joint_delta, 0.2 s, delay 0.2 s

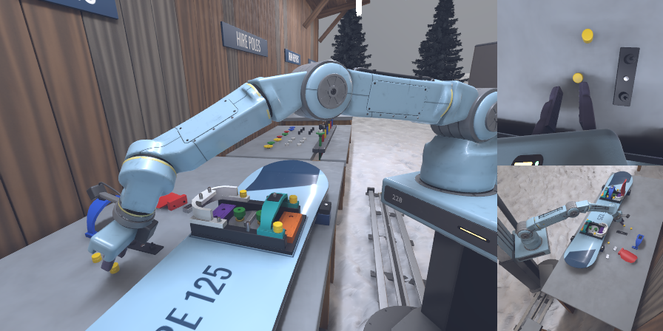R joints 0 73 -1 42 -30 44 -154, 858 -40 41, 46 -20 -86, -42 -91 -1, 27. Torso joints 568. Base. Camera 715 425 325, -25 -92 -30, -96 28 -7

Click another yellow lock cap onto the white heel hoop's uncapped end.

R511558508407497537466500 B500500500
